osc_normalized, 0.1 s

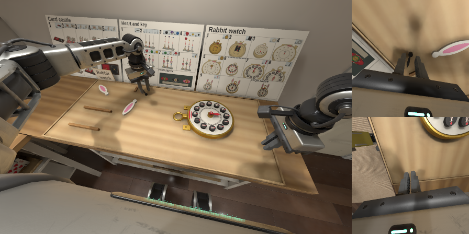R 312 -245 92, 0 0 -100, 100 8 0, 6. L 549 250 45, 0 0 -100, -68 73 0, 24. Base. Head 10 53. Camera 113 13 440, 59 10 -80, 17 -98 0

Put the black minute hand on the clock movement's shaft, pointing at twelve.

[-0.020, -0.027, -0.002, 0.000, 0.000, 0.000, 0.86, 0.000, 0.000, 0.000, 0.000, 0.000, 0.000, 0.56, 0.000, 0.000, 0.000, 0.000, 0.000]
